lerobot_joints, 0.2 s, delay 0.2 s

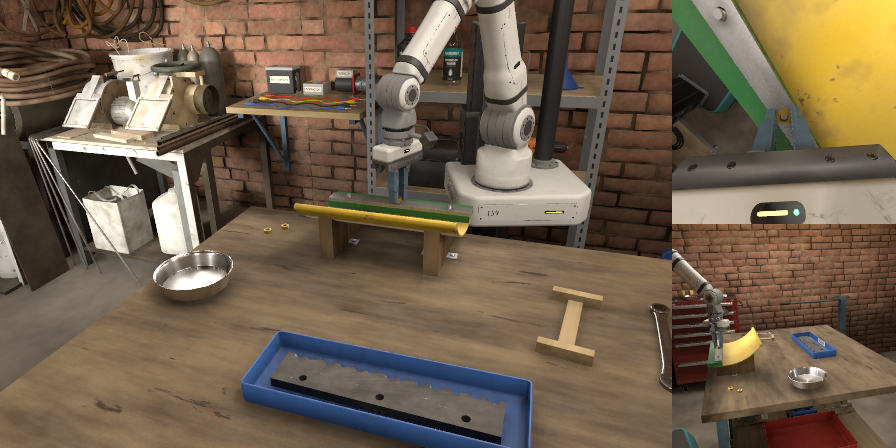R joints 45 14 119 0 47 89, 365 -300 100, -1 1 -100, 73 -69 -1, 16. Torso joints 421. Base. Camera 1416 -352 529, -90 -7 -43, -6 100 -4
{"j1.pos": 44.5, "j2.pos": 14.2, "j3.pos": 119.2, "j4.pos": 0.0, "j5.pos": 47.1, "j6.pos": 88.8, "grip.pos": 15, "t1.pos": 421.2, "forward.pos": 0.0, "left.pos": 0.0, "turn_left.pos": 0.0}

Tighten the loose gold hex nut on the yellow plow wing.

{"j1.pos": 44.6, "j2.pos": 14.2, "j3.pos": 119.3, "j4.pos": 0.3, "j5.pos": 46.7, "j6.pos": 142.0, "grip.pos": 7, "t1.pos": 421.2, "forward.pos": 0.1, "left.pos": 0.0, "turn_left.pos": 0.0}
